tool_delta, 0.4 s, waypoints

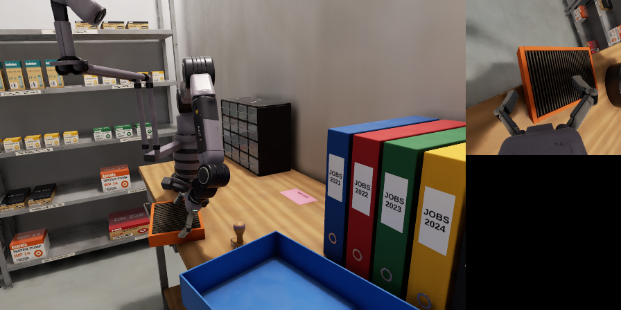R -167 393 774, -55 74 37, -21 -56 80, 91. Camera 455, -1 27 96, 100 5 0

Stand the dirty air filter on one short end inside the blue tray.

R531506527472499480500
